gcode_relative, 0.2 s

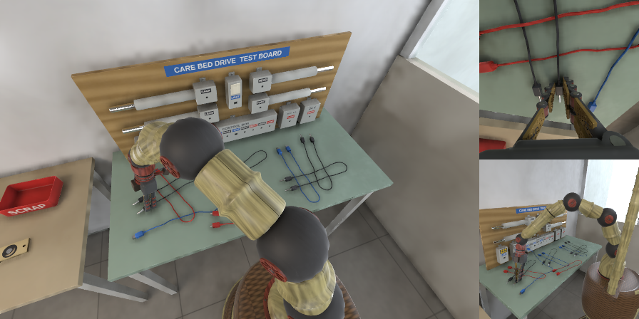R 546 398 826, -9 24 -97, -94 -34 0, 17. Base. Head -19 52. Camera 45 168 1643, 58 -20 -79, -32 -95 0

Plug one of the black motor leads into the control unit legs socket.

G91 G1 X1.7 Y-6.4 Z13.5 A0.4 B-0.1 C-1.0 S0.1
